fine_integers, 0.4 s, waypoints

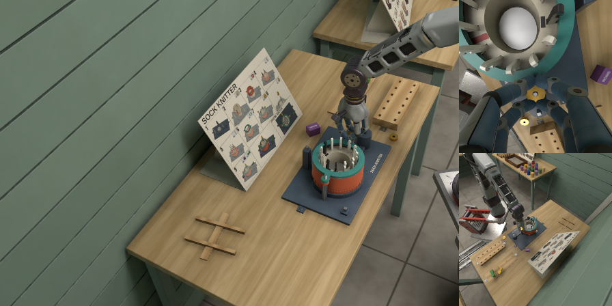R 664 -228 131, -1 -1 -100, 58 -82 0, 0, tips 19 -6 145, 18 6 145, -18 6 145, -18 -7 145. Camera 1029 940 1335, 2 -69 -72, -99 8 -10
66397,-22772,13108,29875,9534,-112,0,1886,-595,14517,1842,616,14508,-1842,625,14512,-1842,-680,14476

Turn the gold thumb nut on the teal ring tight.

66359,-22778,13244,30994,-4983,-136,0,1804,206,14125,1842,-527,13990,-1842,-577,13913,-1842,396,13976
